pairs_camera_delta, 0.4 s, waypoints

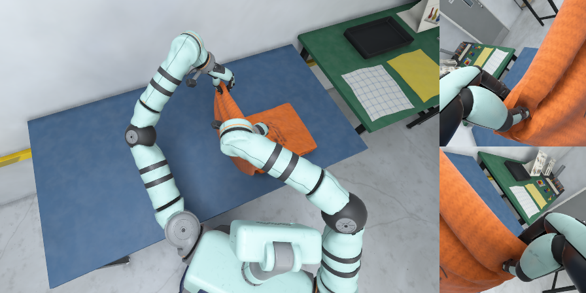R 105 -20 715, -1 37 93, 79 -57 24, 4, tips 7 33 103, 13 48 105, 4 50 105. L 12 -191 786, 1 40 91, -100 8 -3, 1, tips 18 -34 103, 16 -49 106, 4 -46 104. Base. Camera 1821, 6 -41 -91

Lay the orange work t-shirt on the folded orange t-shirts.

R: position x=+104 y=-1 z=+113 rotation rx=-2.2 ry=-2.5 rz=+0.9 grip=-4 thumb thumb_x=+9 thumb_y=+25 thumb_z=-13 index index_x=+3 index_y=-18 index_z=-8 middle middle_x=+0 middle_y=-10 middle_z=-4 | L: position x=+103 y=-1 z=+112 rotation rx=+0.0 ry=-3.5 rz=+1.5 grip=-1 thumb thumb_x=-1 thumb_y=-26 thumb_z=-14 index index_x=+1 index_y=+21 index_z=-9 middle middle_x=+0 middle_y=+7 middle_z=-4 | base forward=+0 left=+0 turn_left=+0.0
